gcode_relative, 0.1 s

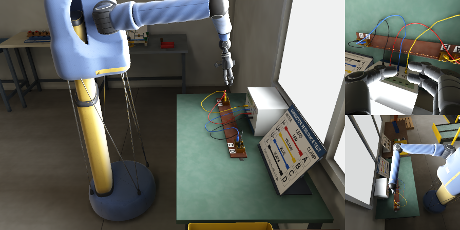R 804 -205 252, 9 -30 -95, 18 94 -28, 23, tips 0 -24 159, 15 22 160, -15 22 160. Base. Camera 100 -1806 1066, 16 84 -52, 98 -21 -3

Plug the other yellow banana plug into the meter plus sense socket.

G91 G1 X-3.6 Y-0.2 Z4.9 A0.0 B0.0 C0.0 S23.7
